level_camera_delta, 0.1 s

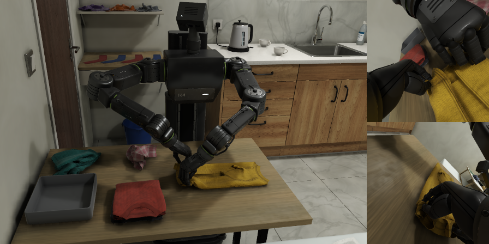R 11 695 1099, -1 100 0, 99 1 11, 0, tips 15 37 102, 22 48 105, 4 49 105, -11 43 102, -23 45 92. L 33 695 992, -4 100 -1, 98 4 21, 0, tips 11 -42 100, 19 -48 106, 2 -47 105, -11 -41 102, -24 -43 92. Base. Camera 1489, 1 42 91, 100 -2 0

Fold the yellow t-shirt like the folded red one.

R515471502500500505500t502523487i495485493m500491496r500501500l500500500 L513470502499500504500t506481489i498518492m502509495r500501500l501501500 B500500500
